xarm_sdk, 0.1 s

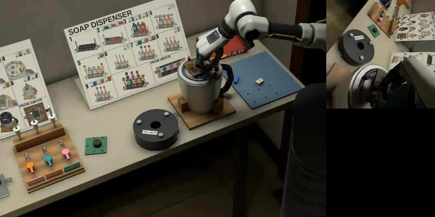R 418 -336 1003, 10 -19 -98, 88 47 -1, 3, tips 17 35 123, 15 61 125, 6 43 71, -10 40 62, -21 39 56. Base. Camera 206 1011 2150, 19 -69 -70, -98 -20 -7
arm.set_servo_cartesian([418.1, -335.5, 1003.2, -179.5, 12.5, 118.4])
arm.set_gripper_position(24)
arm.move_thumb(16.8, 34.5, 123.4)
arm.move_index(15.5, 61.1, 124.7)
arm.move_middle(6.2, 43.5, 71.1)
arm.move_ring(-9.5, 40.1, 62.2)
arm.move_little(-20.6, 39.4, 55.9)
base.move(0.0, 0.0, 0.0)

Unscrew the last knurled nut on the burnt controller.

arm.set_servo_cartesian([416.9, -336.2, 1002.9, -180.0, 11.8, 141.8])
arm.set_gripper_position(0)
arm.move_thumb(16.7, 45.7, 119.9)
arm.move_index(17.6, 48.8, 120.6)
arm.move_middle(6.2, 43.5, 68.1)
arm.move_ring(-9.5, 40.0, 59.5)
arm.move_little(-20.2, 39.2, 53.7)
base.move(-0.1, 0.0, 0.0)
